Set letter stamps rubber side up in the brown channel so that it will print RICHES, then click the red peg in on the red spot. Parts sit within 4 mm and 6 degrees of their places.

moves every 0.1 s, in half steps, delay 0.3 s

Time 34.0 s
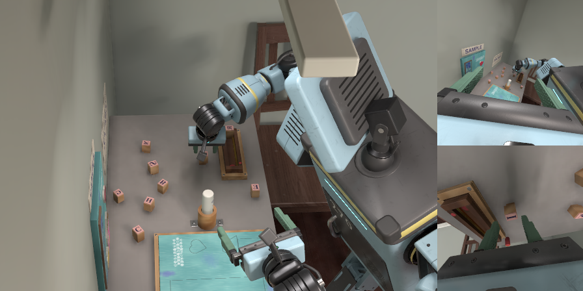C542 R505873657497591541400500493048e572804674 L527756480465518592592492537110e588808413

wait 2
R498502501500500500494
R496506500
R494512501
R495518503
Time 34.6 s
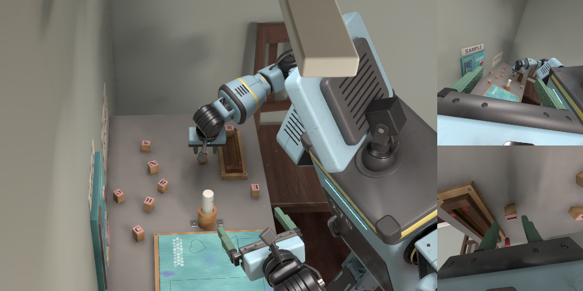C542 R505873657497591541400499493047e572804674 L527756480465518592592492537110e588808413

R496524505
R499526505499500498496
R500522504
R499514503
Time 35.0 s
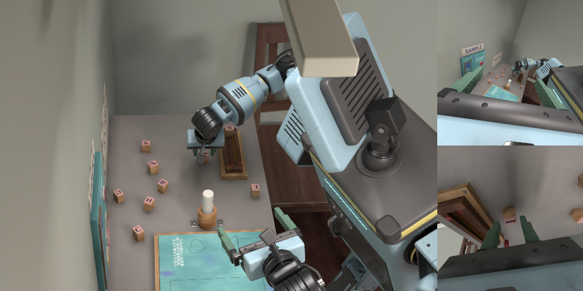C542 R504877657497591541400500493042e570804673 L527756480465518592592492537110e588808413

hold
hold
R500500500501500502479
hold
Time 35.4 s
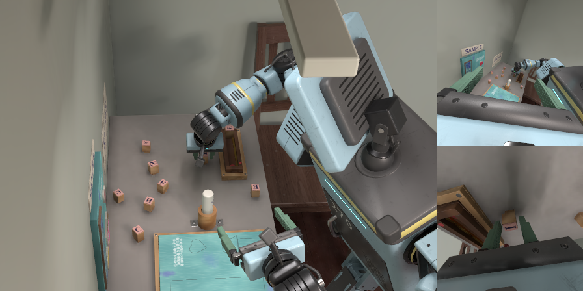C542 R504881658498591540400501493038e569804673 L527756480465518592592492537110e588808413

hold
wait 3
R500490500
R504476502
R517454513
